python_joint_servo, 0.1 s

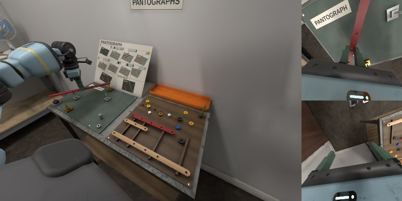R joints 154 48 -88 120 -59 101 -104, 384 -198 228, 0 0 -100, 0 100 0, 110. L joints 136 82 -99 66 -90 95 -46, 435 691 65, 0 -1 -100, -49 -87 1, 17. Torso joints 328. Base. Head 34 39. Camera 210 48 414, 64 44 -63, 56 -83 0
right.servo_j([2.685, 0.843, -1.532, 2.100, -1.021, 1.761, -1.823])
right.gripper.move(0.110)
left.servo_j([2.375, 1.438, -1.730, 1.156, -1.568, 1.659, -0.796])
left.gripper.move(0.017)
torso.move(0.328)
base.move(0.000, 0.000, 0.000)
head.move(0.600, 0.681)

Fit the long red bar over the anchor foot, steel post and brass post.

left.servo_j([2.366, 1.439, -1.732, 1.157, -1.565, 1.648, -0.797])
left.gripper.move(0.000)
